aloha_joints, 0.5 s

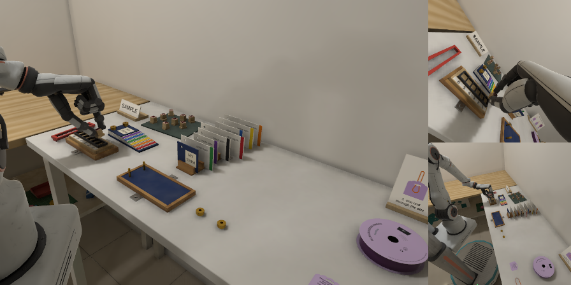R joints -16 11 133 -96 70 91, 514 -93 85, -8 -48 -88, 70 -65 29, 0, tips 30 49 177, 30 83 180, 8 57 91, -14 53 84, -30 53 77. Torso joints 523. Base. Camera -332 -272 444, 88 -17 -44, -17 -98 4
[-0.272, 0.192, 2.318, -1.673, 1.221, 1.588, 0.00, 0.030, 0.049, 0.177, 0.030, 0.083, 0.180, 0.008, 0.057, 0.091, -0.014, 0.053, 0.084, -0.030, 0.053, 0.077, 0.523, 0.000, 0.000, 0.000]

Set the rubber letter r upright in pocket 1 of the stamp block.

[-0.267, 0.191, 2.317, -1.674, 1.218, 1.588, 0.00, 0.031, 0.053, 0.176, 0.029, 0.079, 0.179, 0.008, 0.057, 0.091, -0.014, 0.053, 0.083, -0.029, 0.053, 0.077, 0.523, 0.000, 0.000, 0.000]
